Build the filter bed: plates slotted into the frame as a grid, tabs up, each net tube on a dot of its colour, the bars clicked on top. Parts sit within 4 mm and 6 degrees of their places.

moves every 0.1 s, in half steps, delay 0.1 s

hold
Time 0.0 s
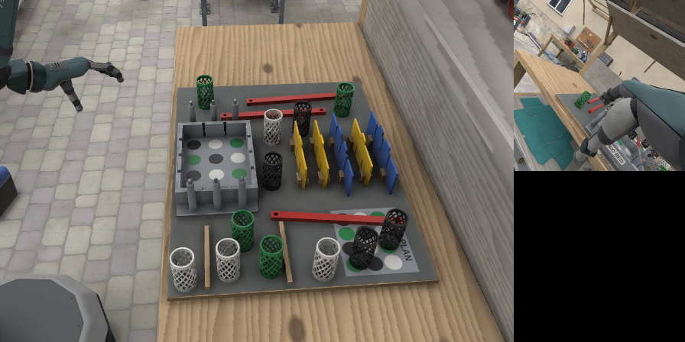C545 R413670482540588527577452542096t515488623i521606624m504606625e397554468

hold
Re496498498
hold
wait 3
R509498505495500506500
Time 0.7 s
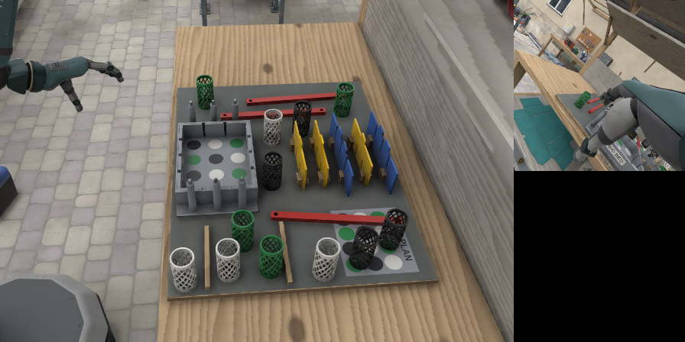C545 R413670482540588527577452542096t515488623i521606624m504606625e397554467

R519494512491500513500
R528488519486498520500
R535486524481498524500
R538484526479498528500
R538484526480498530500
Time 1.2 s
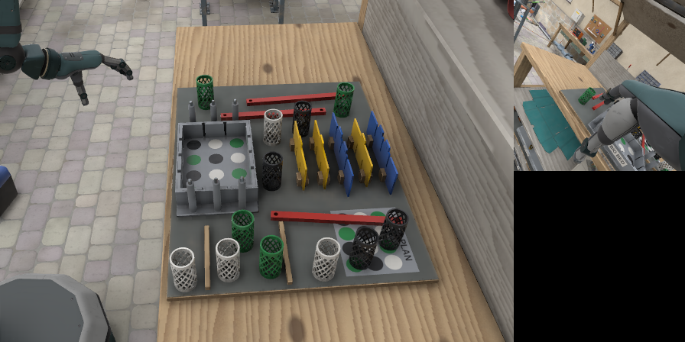C545 R418668485527595518582467547096t515488623i521606624m504606625e390540464

R538486526481498528500
R536486523480498526500
R528490516485498521500
R519492512490498515500
hold
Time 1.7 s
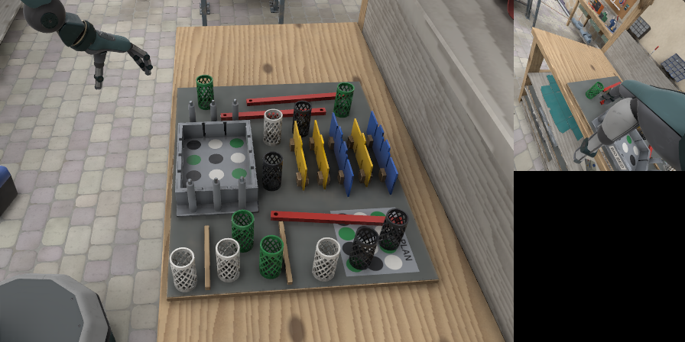C545 R426665491503600502585496552096t515488623i521606624m504606625e382529459

hold
R500500500500500500500
hold
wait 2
Re495502497
hold
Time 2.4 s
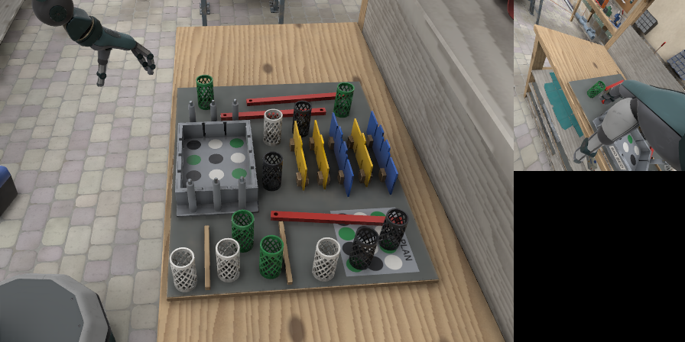C545 R427664492500600500585500552096t515488623i521606624m504606625e381528459

Re488504492
R500498500e485504490
Re481506488
Re480508487
Re476510485
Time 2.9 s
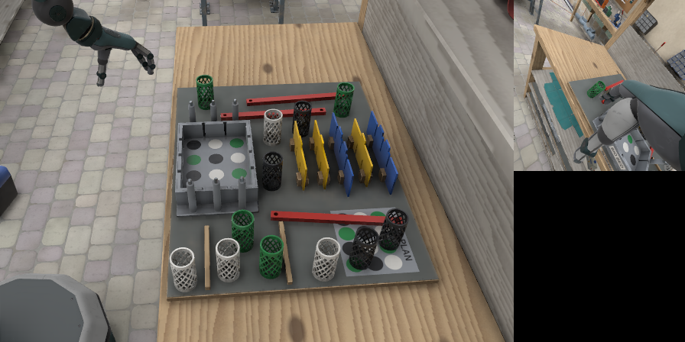C545 R427664492500600500585500552096t515488623i521606624m504606625e378529457

Re473512482
Re470514480
Re468516479
Re468518479
Re468520479
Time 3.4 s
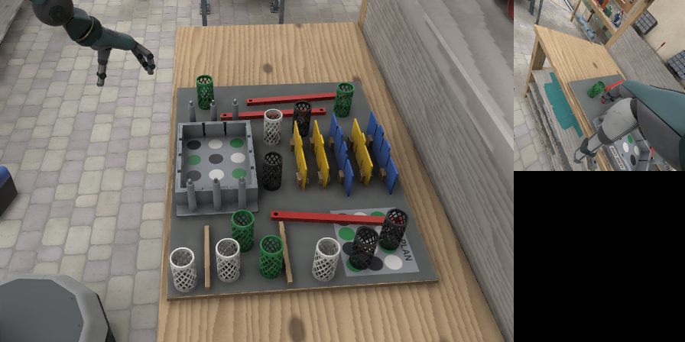C545 R427664492500600500585500552096t515488623i521606624m504606625e371533452

Re468522479
Re468522479
Re470522480
Re473522482
Re474522485
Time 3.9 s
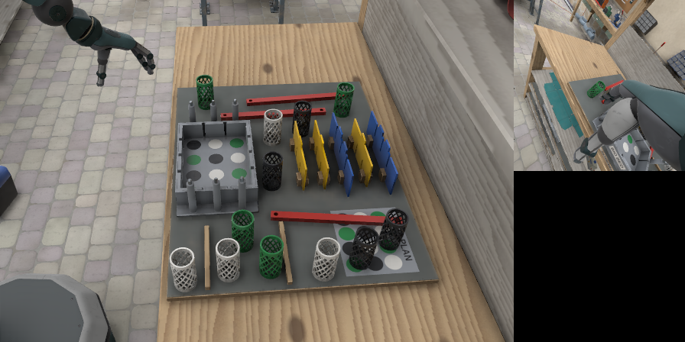C545 R427664492500600500585500552096t515488623i521606624m504606625e362539447

Re478520486
R500502500e481518488
Re487516491
hold
Re493506496
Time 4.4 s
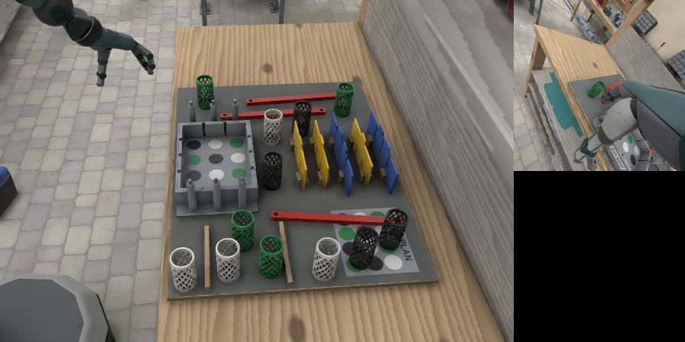C545 R427664492500600500585500552096t515488623i521606624m504606625e356544443

hold
hold
hold
hold
B502500498
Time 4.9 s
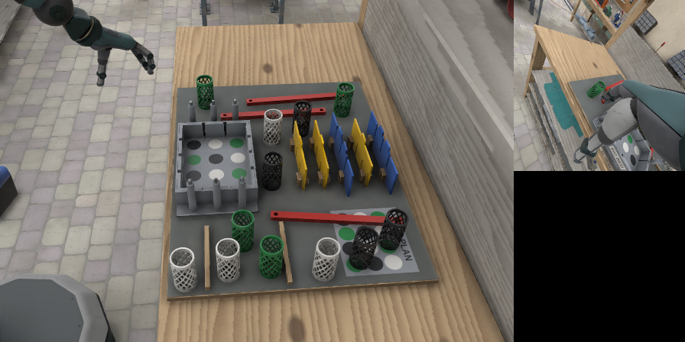C545 R427664492500600500585500552096t515488623i521606624m504606625e356545443

B512500491
B526500479
R506504501 B541499468
B551498459
R503502499 B558498455
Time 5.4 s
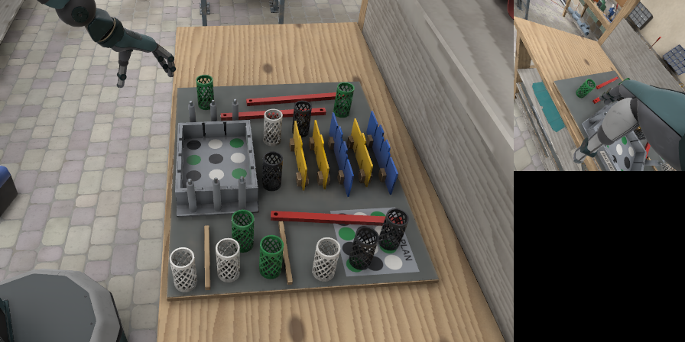C545 R443664490500600500589500546096t515488623i521606624m504606625e366545445

B559498454
B555498457
B547498462
B536499472
B521499484
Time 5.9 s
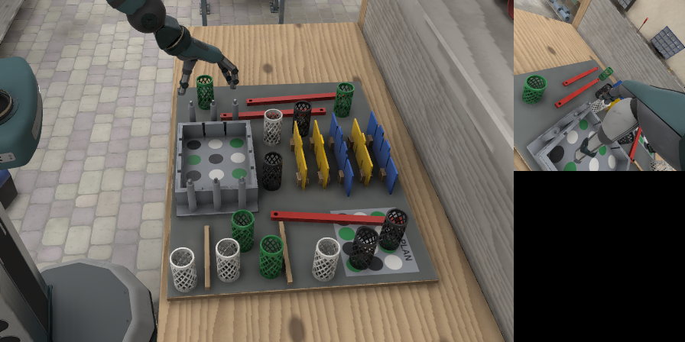C545 R479665481500600500595500532096t515488623i521606624m504606625e396545450

R496498500
hold
hold
hold
hold
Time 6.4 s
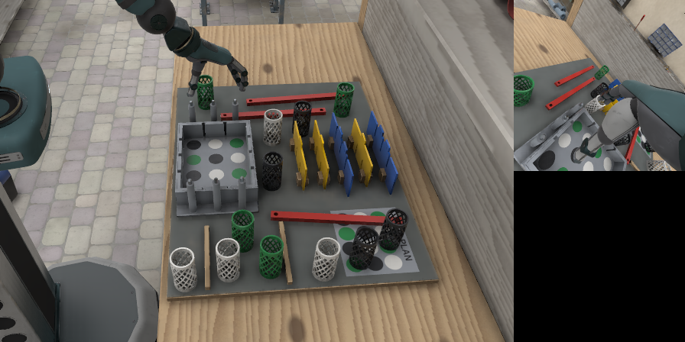C545 R483664480500600500595500530096t515488623i521606624m504606625e401545450

hold
hold
hold
hold
hold
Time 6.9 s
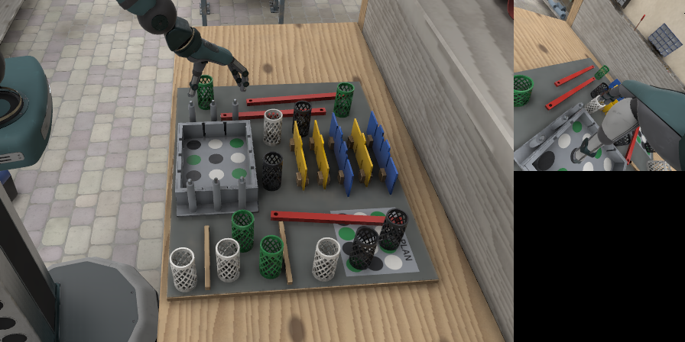C545 R483665480500600500595500530096t515488623i521606624m504606625e401545450

Ri501500500m501500500
Ri502500500
Rm502500500
Ri502500500
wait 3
R521502495500502500500t500503501i500496501m500496500
R543504490500506500500t500511501i500485501m500488500
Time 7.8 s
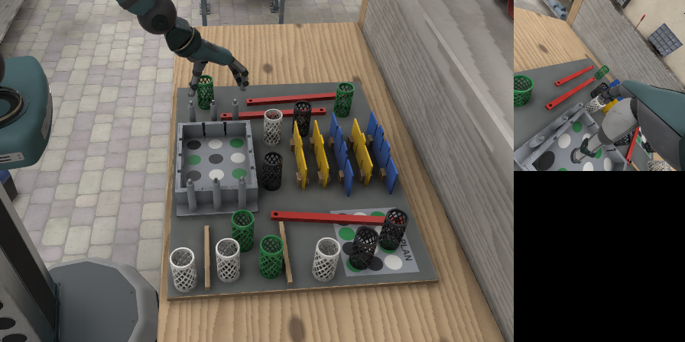C545 R483665480500600500595500530096t515488623i524605624m506606625e401545450

R570508486500508500500t500511501m500488500
R586510481500508500500t500513500i500489500m500488500
R594510478500510500500t500511500i500490500m500488500
R597508478501510498500t500512500i500489500m500488500
R598510476501508498500t500514500i500489500m500488500
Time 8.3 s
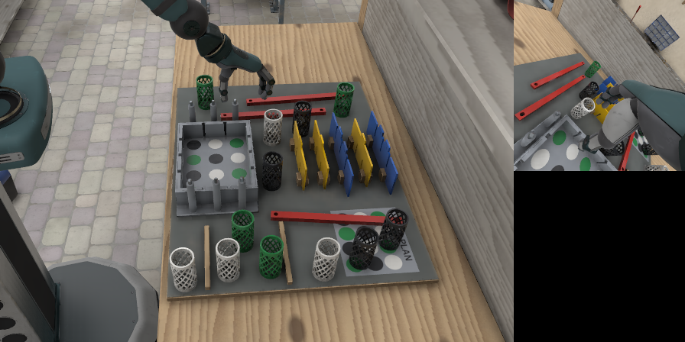C545 R501667476499600500597501523072t515503624i524589626m506591625e414551451

R599510477498508499500t500512500i500489500m500488500
R599510477500508500500t500511500i500488500m500488500
R597510478501508498500t500509500i500487500m500488500
R597510478499506497500t500509500i500492500m500488500
R599508478499506497500t500510500i500494500m500495500
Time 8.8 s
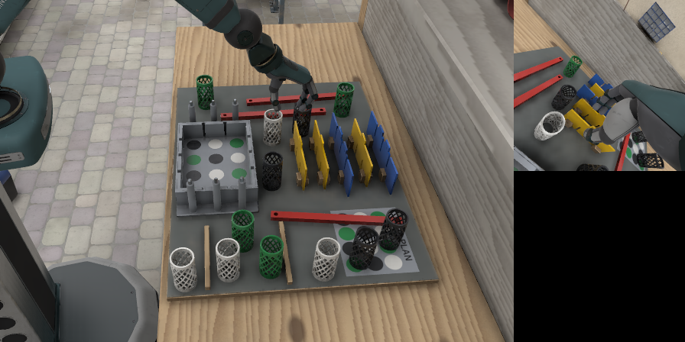C545 R527669470499600500599501516036t515520625i524570626m506572625e431563450

R599510477501506498500t500503500i500496500m500495500
R597512478501506498500t500504500
R589520480499504497500t500502499i500498499m500498499
R576530483499504497500t500508498i499496498m500496498
R548536489t500503499i500499499m500498499
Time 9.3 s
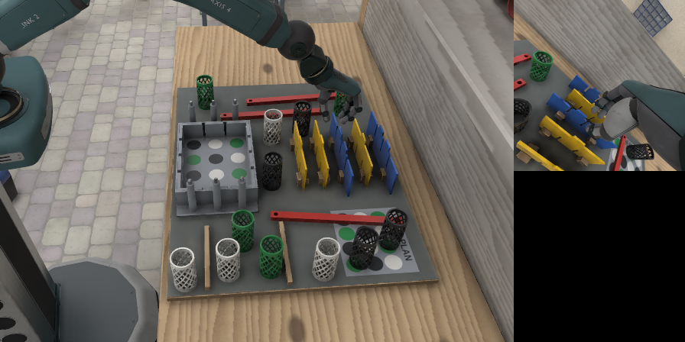C545 R553673464499600500599501511020t515528624i524563626m506564625e446582449

R521534495t501507498i500497499m500496499
R505518498t501510497i499496499m500495498
Rt501511497i499495499m500495498
Ri499496499
R500500500t499491503i501506502m500506503
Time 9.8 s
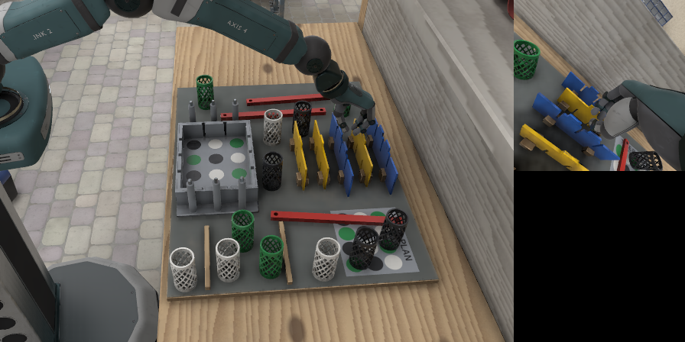C545 R560679463500600500600500510003t516540621i523558624m506558623e451591449

R498502499t499488504i501507502
R491514500
R485528499
R487536500
R494538499
